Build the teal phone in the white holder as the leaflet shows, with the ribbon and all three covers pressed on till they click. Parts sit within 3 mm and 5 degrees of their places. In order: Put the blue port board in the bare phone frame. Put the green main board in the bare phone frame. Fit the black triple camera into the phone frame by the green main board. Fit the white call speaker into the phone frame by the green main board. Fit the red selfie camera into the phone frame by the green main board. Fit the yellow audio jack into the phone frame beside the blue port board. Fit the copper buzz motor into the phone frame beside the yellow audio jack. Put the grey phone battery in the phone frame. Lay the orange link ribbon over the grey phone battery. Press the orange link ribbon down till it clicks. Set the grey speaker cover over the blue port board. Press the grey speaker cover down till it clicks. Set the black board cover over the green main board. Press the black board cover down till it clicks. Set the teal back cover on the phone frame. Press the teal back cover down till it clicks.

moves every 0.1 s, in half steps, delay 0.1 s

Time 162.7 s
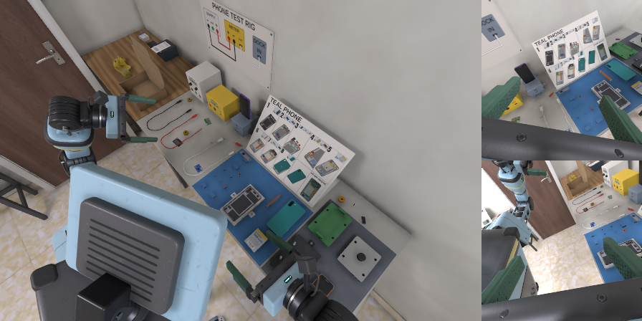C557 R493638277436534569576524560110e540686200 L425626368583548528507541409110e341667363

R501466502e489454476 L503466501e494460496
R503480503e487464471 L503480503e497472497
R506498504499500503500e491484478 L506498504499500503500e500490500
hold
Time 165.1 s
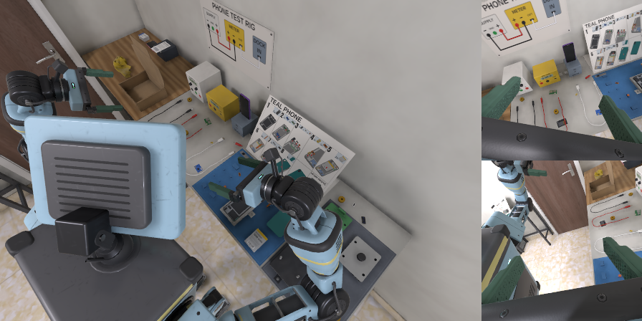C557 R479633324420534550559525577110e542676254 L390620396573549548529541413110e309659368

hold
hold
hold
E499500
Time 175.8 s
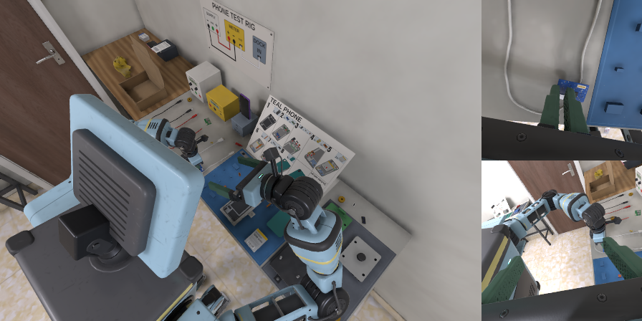C557 R479633324420534550559525577110e542676254 L434727387500600502554501416008e357666392

L560486417500494500500e576496505
L565494413498494501500
L565498410498494501500
L562500410
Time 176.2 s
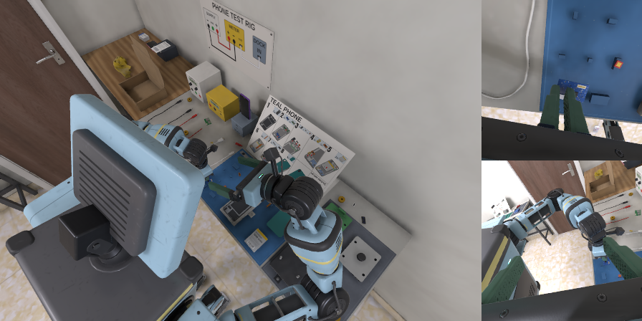C557 R479633324420534550559525577110e542676254 L447725368499600502558502419008e372665392

L562500410499494498500
L565500410499494498500
L565500413500494500500e595504470
L562500413498494501500e593502464
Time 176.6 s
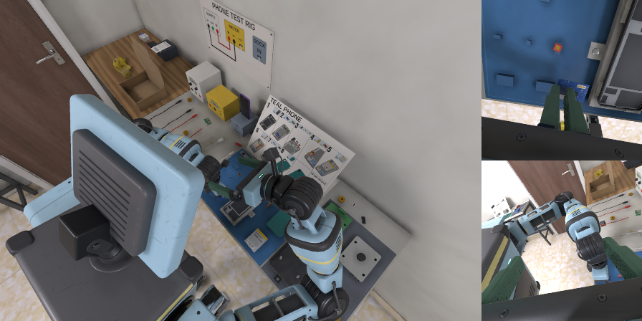C557 R479633324420534550559525577110e542676254 L461725349499600502561502421008e392668389

L557504419497494500500e584506461
L550510430499496498500
L533514455
L516512478500498500500
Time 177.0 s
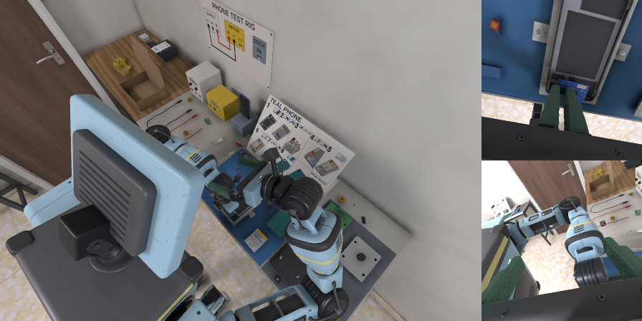C557 R479633324420534550559525577110e542676254 L471726334499600501564502423008e411669380

L504508492
hold
hold
L501502502
L501506502
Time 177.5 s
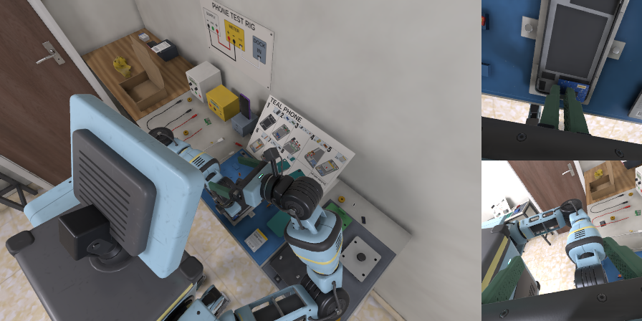C557 R479633324420534550559525577110e542676254 L473728331499600501565502424008e413670378

L501508502
L503506500
L503504500
L500504500
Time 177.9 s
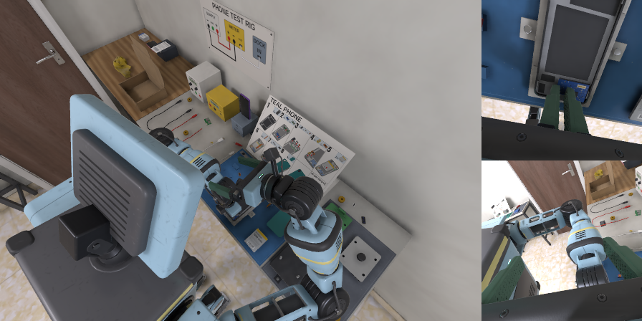C557 R479633324420534550559525577110e542676254 L474729331499600501565502424008e414671378

L500502500
hold
hold
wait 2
L500500500500500500506
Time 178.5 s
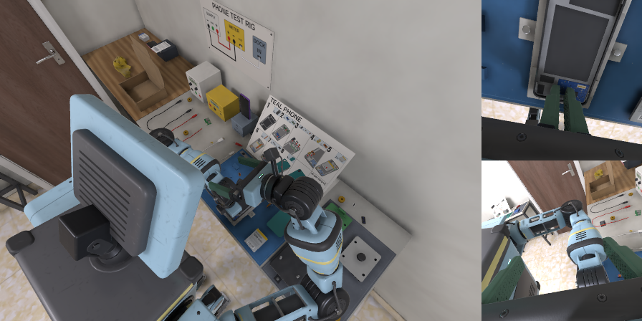C557 R479633324420534550559525577110e542676254 L474730331499600501565502424008e414671378

hold
hold
hold
L500498500
L500492500
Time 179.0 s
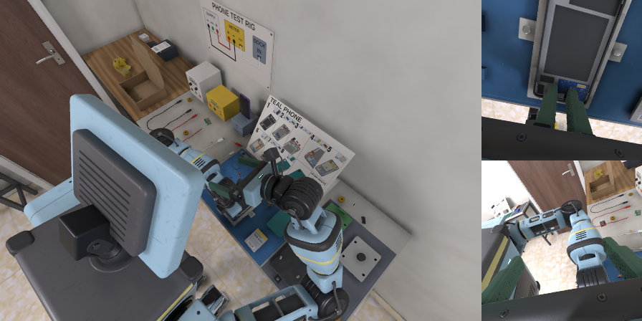C557 R479633324420534550559525577110e542676254 L474729331499600501565502424014e414671378

L499486498
L496482498
L496486498500500500507
hold
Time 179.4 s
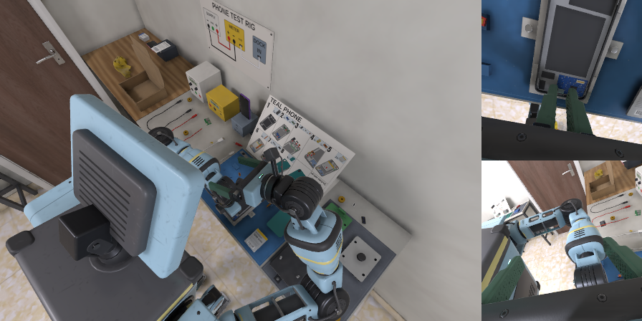C557 R479633324420534550559525577110e542676254 L474726331499600501565501424014e414670378

hold
L500500500
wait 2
L497492515503502498533
L491484534506502495500
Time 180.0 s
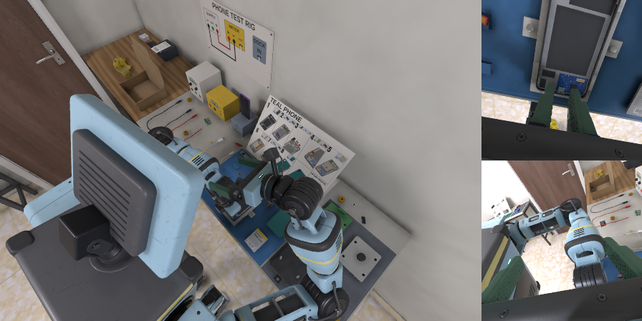C557 R479633324420534550559525577110e542676254 L473726331499600501565501424021e413669378

L486484564508504491500
L480488586509506488500
L477494598512506486500
L476498604513506485500
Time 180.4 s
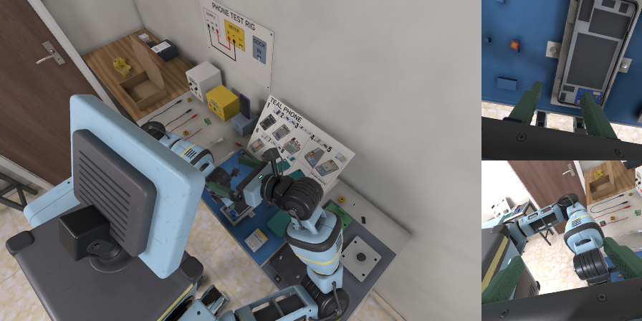C557 R479633324420534550559525577110e542676254 L471723343505600506563502422054e404666384

L476498604512508486500
L476498604511508484500
L476498604512508483500e418490517
L474500605513506485500
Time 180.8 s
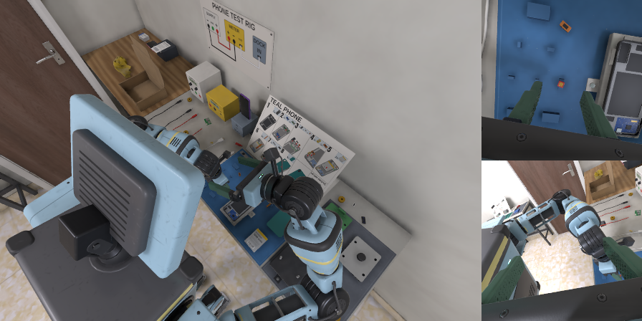C557 R479633324420534550559525577110e542676254 L466722366517598514558502419054e386665390

L476498604511506484500
L475500602511508484500
L475498602512508483500
L476498604512506483500
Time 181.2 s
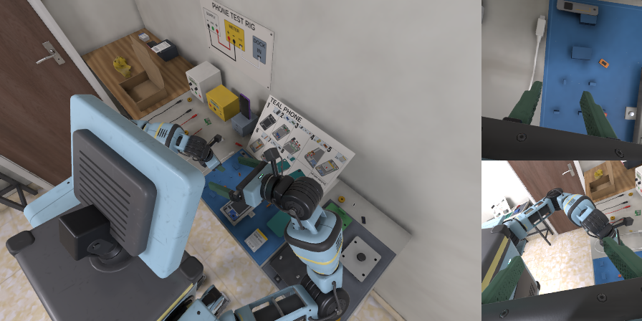C557 R479633324420534550559525577110e542676254 L460722388529593521554502416054e369665392

L474500605511506484500
L475500602511506484500e447498493
L474498605509506483500e454496492
L476498604509508483500
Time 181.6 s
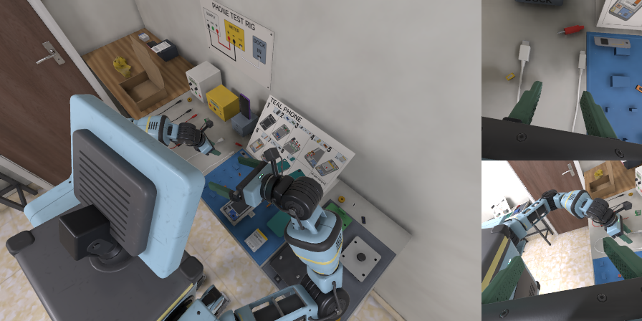C557 R479633324420534550559525577110e542676254 L455722411541587526550502413054e356665392

L473500603511508484500
L473500603511506484500
L474498605509506483500
L474500605509506483500
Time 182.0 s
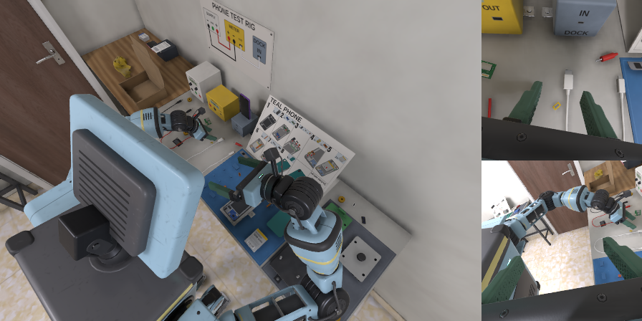C557 R479633324420534550559525577110e542676254 L450721433553580529545502411054e349666390

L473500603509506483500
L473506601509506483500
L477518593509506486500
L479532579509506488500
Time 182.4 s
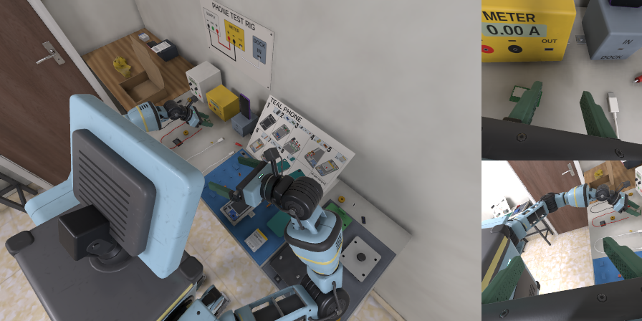C557 R479633324420534550559525577110e542676254 L445721455565570530541501409054e351671390

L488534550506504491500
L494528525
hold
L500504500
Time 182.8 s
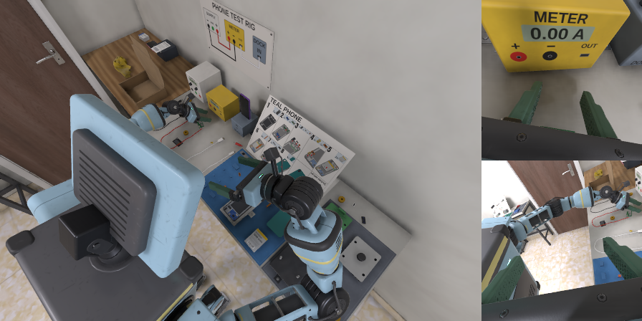C557 R479633324420534550559525577110e542676254 L442727467571564530538502407054e358678389

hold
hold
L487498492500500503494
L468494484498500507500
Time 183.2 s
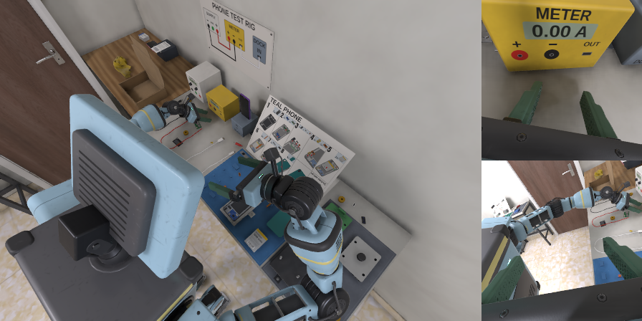C557 R479633324420534550559525577110e542676254 L442728467570564530538502407054e358679389

L448494474496500508500
L440498470494500509500
L453504478496500508500
L478506487498502504500
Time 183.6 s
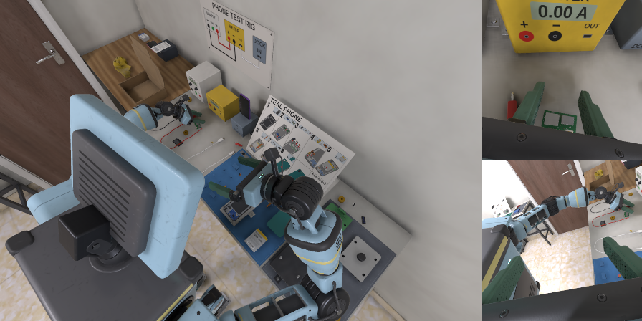C557 R479633324420534550559525577110e542676254 L432727463566569529538502408048e347675388

hold
L497502500
hold
hold
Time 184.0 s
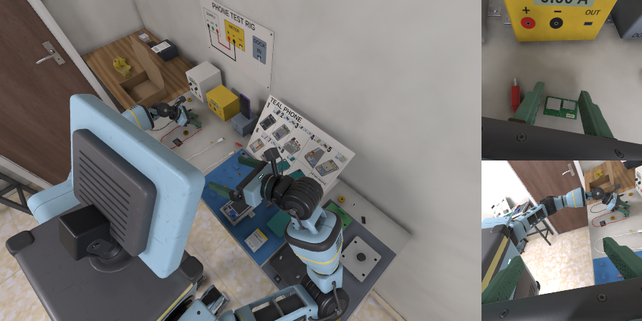C557 R479633324420534550559525577110e542676254 L429728461565570528537502407048e344675387

L500506497500498500500
L501514494
L500518493500498500500
L498518494
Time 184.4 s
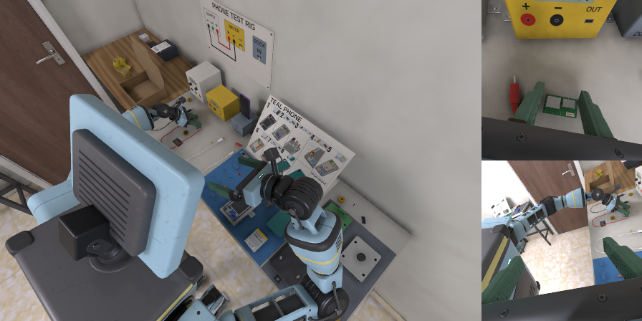C557 R479633324420534550559525577110e542676254 L429730461565570529538502408048e344675387

L499514496
hold
L501502502
L501502502500500500497
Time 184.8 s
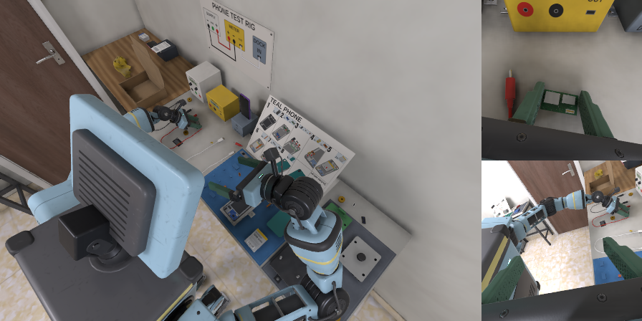C557 R479633324420534550559525577110e542676254 L429732460565570529539502408048e344676387

hold
L500502500500500500497
hold
L500502500498500501497
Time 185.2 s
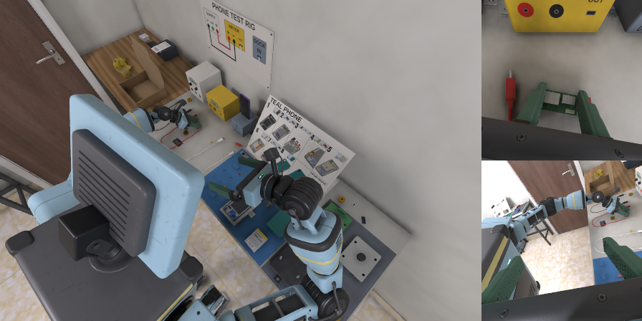C557 R479633324420534550559525577110e542676254 L429732460565570529539502408042e344676387

hold
hold
hold
L502494499
L504486495
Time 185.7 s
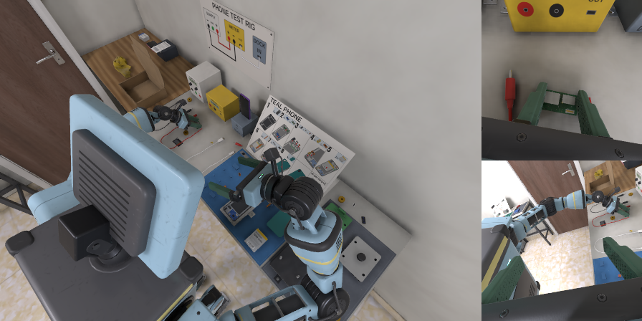C557 R479633324420534550559525577110e542676254 L429732460565571529539502408041e344676387

L514468482502498499500
L525456463
L539458443500496500500e480464500
L549472425498494501500
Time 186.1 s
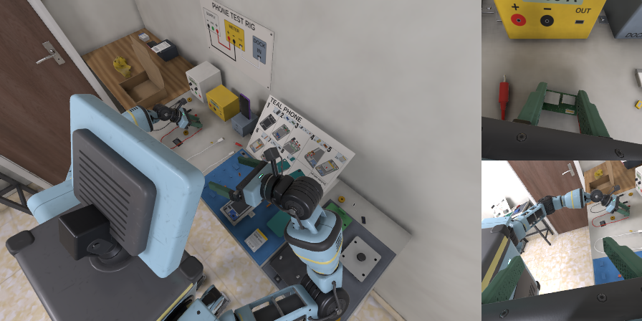C557 R479633324420534550559525577110e542676254 L431727456565570530540502408041e341673387

L557484414499494498500
L561492411499494498500
L561500408497494500500
L561500408499494498500
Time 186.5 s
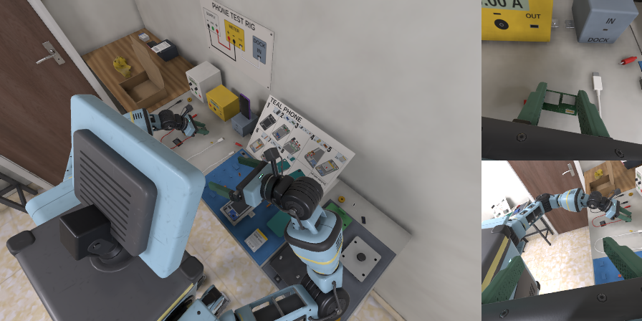C557 R479633324420534550559525577110e542676254 L442723439563571533544502410041e340669387

L559500410499492498500
L559500410499492498500e539514508
L559500412498494501500
L559498412498494501500
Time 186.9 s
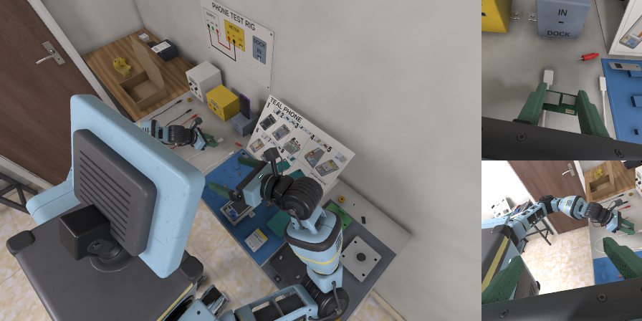C557 R479633324420534550559525577110e542676254 L455723419561570536549502413041e346672388

L558502411498492501500
L558500411500492500500e570526507
L559500412500492500500e576522505
L561500411500494500500e584524499
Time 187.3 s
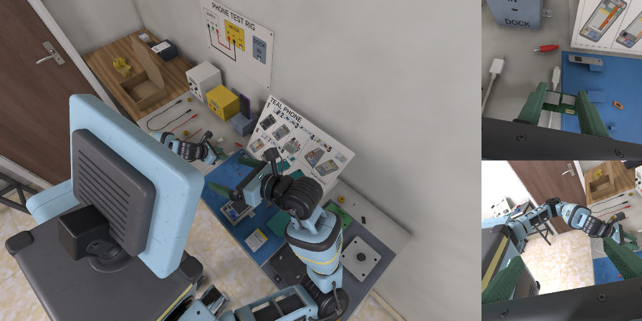C557 R479633324420534550559525577110e542676254 L468723400559571539554502416041e359677390

L561498411499494498500e590526492
L558500411499492498500e593526487
L558500411500492500500e598524481
L559500410500494500500e601522471
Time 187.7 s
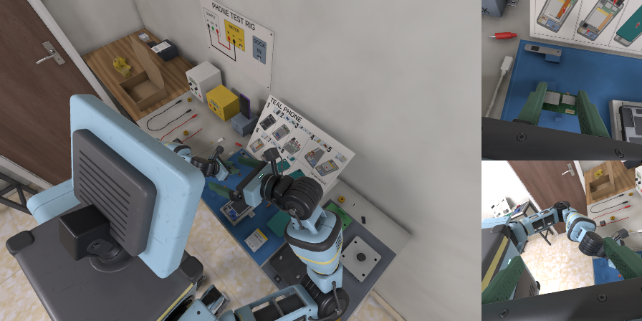C557 R479633324420534550559525577110e542676254 L479723383557570542558501418041e378682388

L559502410498494501500e601522464
L557502414498492501500e599518458
L552504420500494500500e590516457
L547506429500496500500e576514457
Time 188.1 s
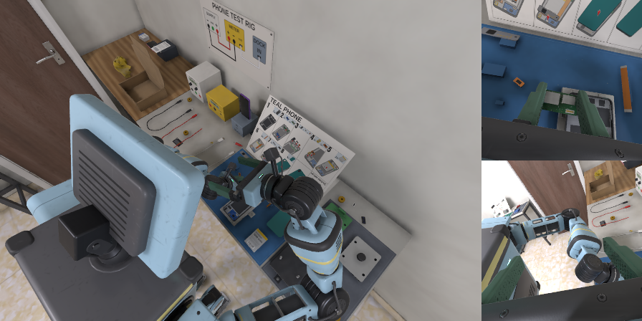C557 R479633324420534550559525577110e542676254 L493723361554571545563502422041e399687381

L530510454500496500500e550506470
L514510479e525494486
L504508492
hold
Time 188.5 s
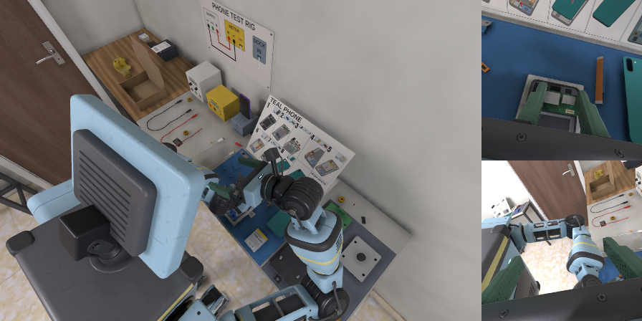C557 R479633324420534550559525577110e542676254 L499725351553570547565502424041e411688374

L500500500
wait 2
L498502501
L498506501500498500500
L498508501
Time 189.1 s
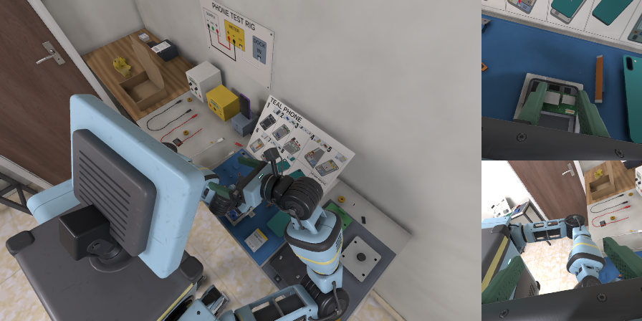C557 R479633324420534550559525577110e542676254 L500725350553570547565502424041e411688374

L498510501500498500500
L500508503
hold
L500502500
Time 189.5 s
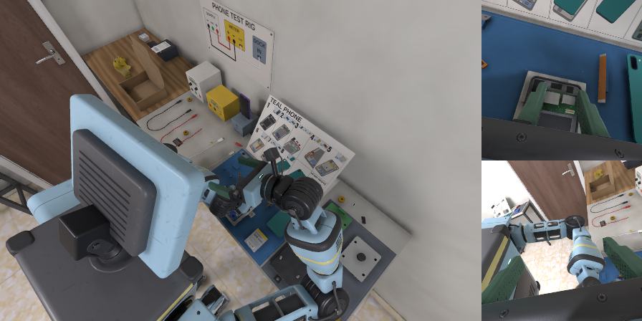C557 R479633324420534550559525577110e542676254 L499727351553571547566502425041e411689374

hold
hold
hold
hold
L500500500500500500505
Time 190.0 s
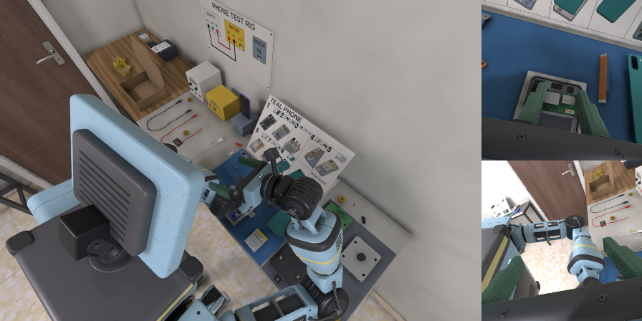C557 R479633324420534550559525577110e542676254 L499728351553570548566502425041e411689374

hold
hold
hold
L500496500
L500492500
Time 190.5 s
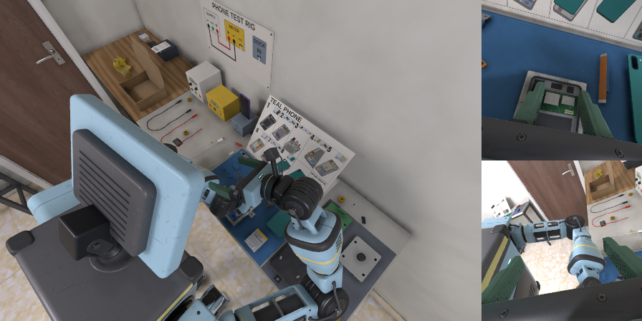C557 R479633324420534550559525577110e542676254 L499728351553570548566502425046e411689374

L497486500
L496482498
L498484497500500500508
hold
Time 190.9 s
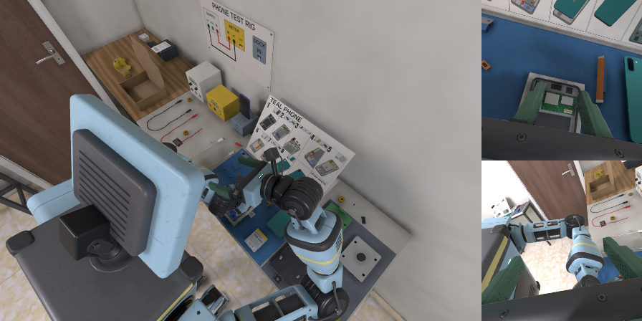C557 R479633324420534550559525577110e542676254 L499724350553570548566502425046e411688374

hold
hold
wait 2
L491486512500502500500
L479472526500506500500
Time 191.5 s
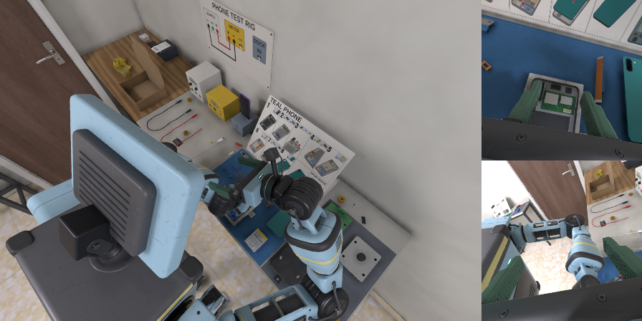C557 R479633324420534550559525577110e542676254 L499724350553571547566502425054e411688374

L465460547500510500500
L450458563498514501500
L443466576498516501500e399462552
L436480584498518501500e384464546
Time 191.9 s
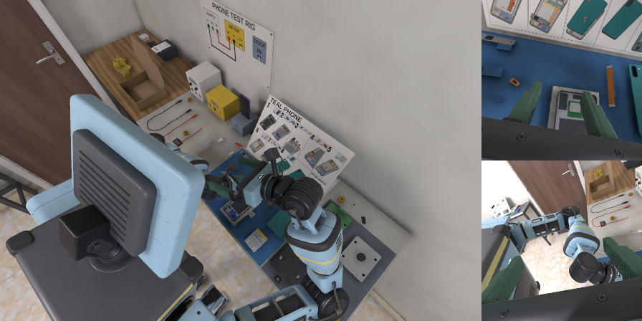C557 R479633324420534550559525577110e542676254 L490715361556571542559501419054e400683382

L434486585498520501500e378470535
L434490585498520501500e378472525
L434490585500520500500e382468514
L434488585500518500500
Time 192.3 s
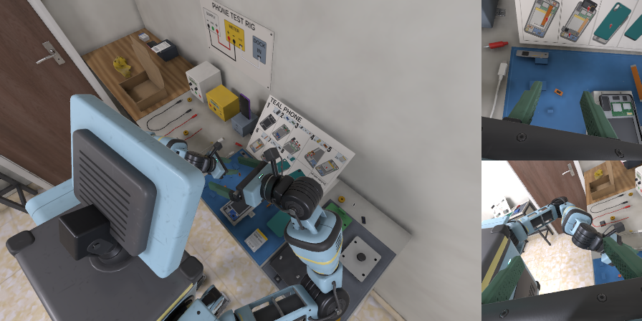C557 R479633324420534550559525577110e542676254 L476712380561572533547501412054e374676391

L433488586500518503500
L434488588500520503500
L433490591498520501500
L432492589498518501500
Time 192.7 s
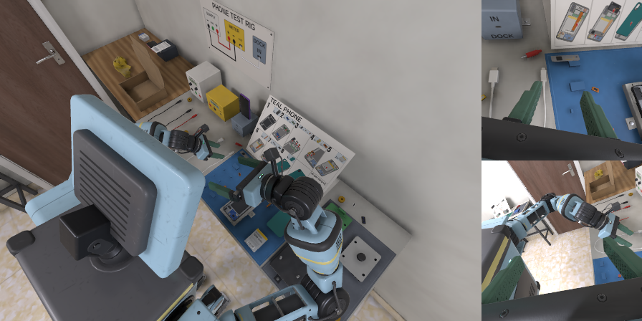C557 R479633324420534550559525577110e542676254 L462710399564573523533501406054e352669390

L434490585501518502500
L438490580501518502500e456480485
L451492565500514503500
L467496545498510501500
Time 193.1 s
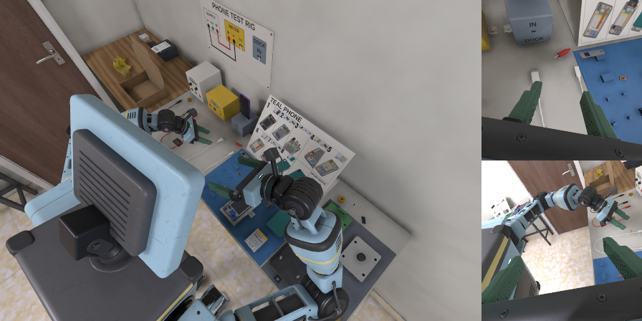C557 R479633324420534550559525577110e542676254 L448707417566574514521500402054e339665387

L483502521500506500500
L495500506
hold
hold
L500500500
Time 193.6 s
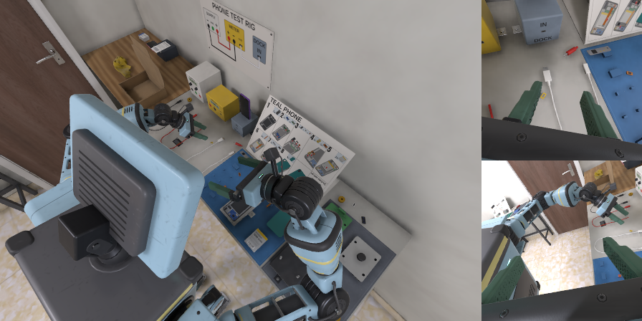C557 R479633324420534550559525577110e542676254 L445707421567574512517500401054e337664386

hold
R500508503497502500500
R499524508491506494500
R501548517482512489500e500502500
R503570523474520485500e500504503
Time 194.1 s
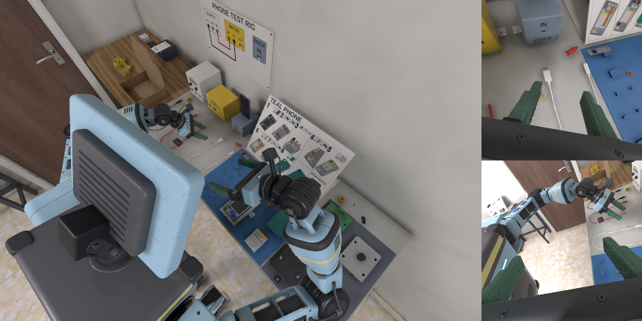C557 R479637325423538551562527574110e542676254 L445707421566574512517500401054e337664386

R506594528465528481500e500504500
R513608528461534479500e500502497
R523618523459542476500e500502497
R531626517459548473500e499504498
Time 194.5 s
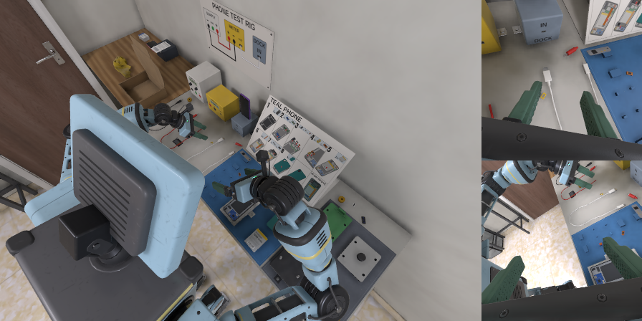C557 R480654331438558553577533554110e542677254 L445707421567574512517500401054e337664386

R538624511463552471500e499504498
R544614505467556470500
R549602498475556471500
R550588492482554473500
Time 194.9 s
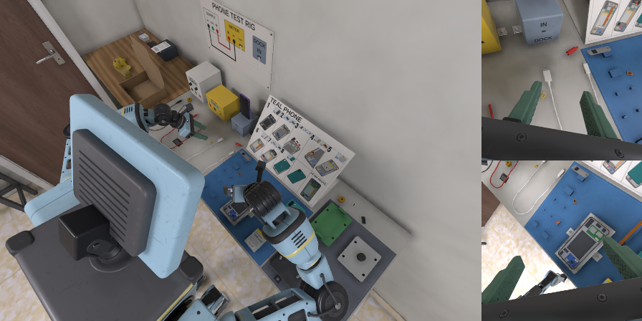C557 R489683333477584550597523506110e541678253 L445707421566574512517500402054e337664386

R546574488489550476500
R540558487496546478500e500502497
R533542487498538481500e500500497
R524530489501528484500
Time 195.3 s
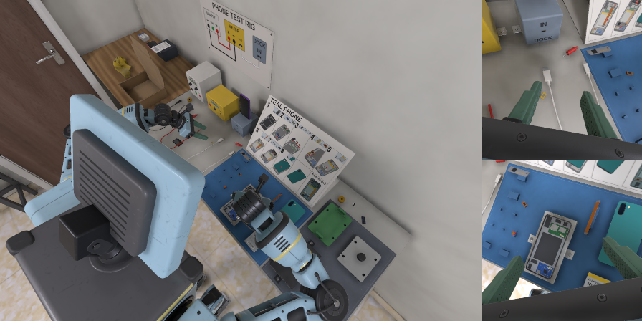C557 R498697331507588547596507473110e541679252 L445707421566574512517500401054e337664386

R517520492502520489500
R509512496501512494500
hold
hold
